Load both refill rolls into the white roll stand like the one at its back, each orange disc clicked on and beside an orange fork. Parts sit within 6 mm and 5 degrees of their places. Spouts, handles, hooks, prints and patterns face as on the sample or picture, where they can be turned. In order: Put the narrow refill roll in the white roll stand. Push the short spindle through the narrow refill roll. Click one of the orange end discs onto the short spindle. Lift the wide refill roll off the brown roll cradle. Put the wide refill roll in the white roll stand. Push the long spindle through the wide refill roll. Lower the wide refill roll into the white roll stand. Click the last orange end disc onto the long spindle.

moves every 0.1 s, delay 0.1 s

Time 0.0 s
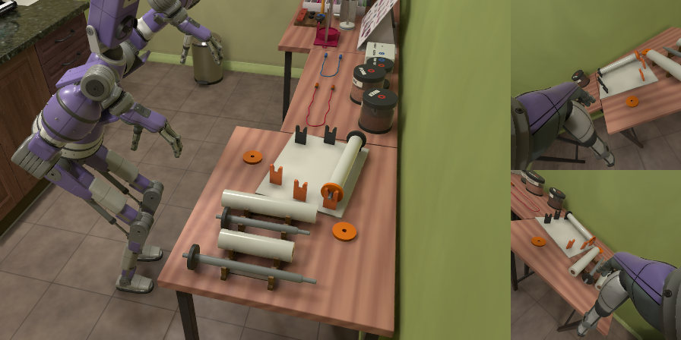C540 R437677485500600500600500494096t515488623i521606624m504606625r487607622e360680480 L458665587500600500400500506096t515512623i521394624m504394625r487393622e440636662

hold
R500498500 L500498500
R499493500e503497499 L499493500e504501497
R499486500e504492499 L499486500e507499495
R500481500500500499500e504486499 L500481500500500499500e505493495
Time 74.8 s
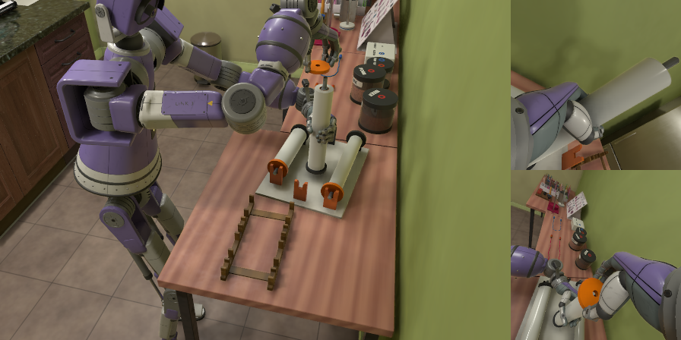C540 R549643534500600501577499564057t515510624i522582625m504581625r488576622e497634464 L547694526456497410410498544014t515468622i520437623m504442624r488438619e476686600

R507507498
R502503499500501499500
hold
Lt504481494i500515496
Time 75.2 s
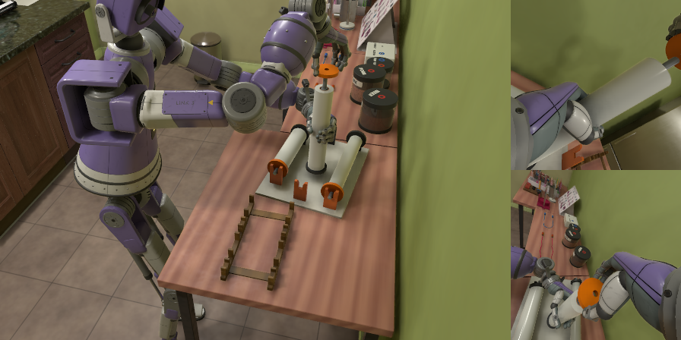C540 R551644533501600501578499562057t515510624i522582625m504581625r488576622e497635464 L547694526456497410410498544014t515468622i520437623m504442624r488438619e476686600

R500501501
R500505502
R500509503
R500509502499500500500
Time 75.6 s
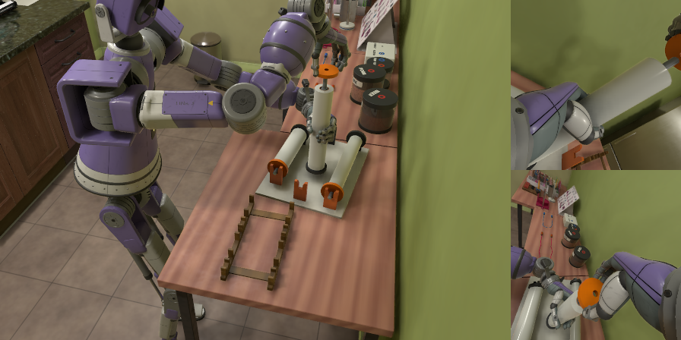C540 R551646533501600501578499562057t515510624i522582625m504581625r488576622e497636464 L547694526456497410410498544014t515468622i521436623m504442624r488438619e476686600

R500508501
R499508500
R499507500
Rt501535492
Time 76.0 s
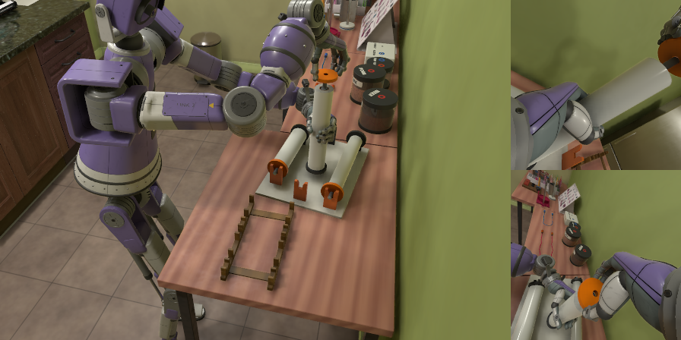C540 R551650534501600500578499562057t515510624i522582625m504581625r488576622e497638463 L547694526456497410410498544014t515468622i521436623m504442624r488438619e476686600

R500501500
hold
hold
R500505500
R500510500
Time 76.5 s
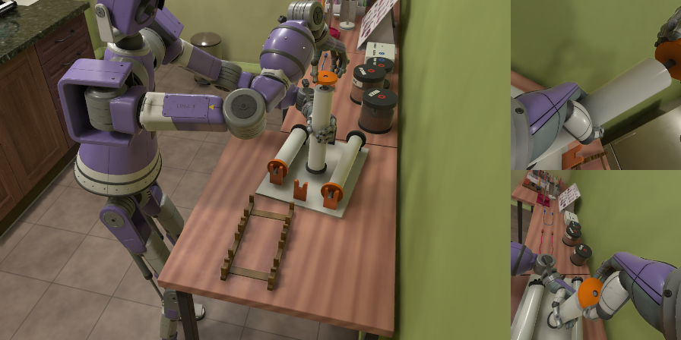C540 R551650534501600500578499562057t515510624i522582625m504581625r488576622e497639463 L547694526456497410410498544014t515468622i521436623m504442624r488438619e476686600

R500513500
R500512500
R500511500
R499510500
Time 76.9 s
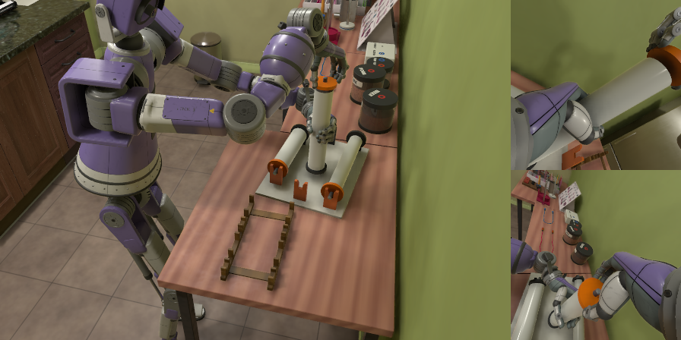C540 R551655534501600500578499562056t515510624i522582625m504581625r488576622e496642462 L547694526456497410410498544014t515468622i521436623m504442624r488438619e476686600

R499509500
R500509499
R501511499
R501512499
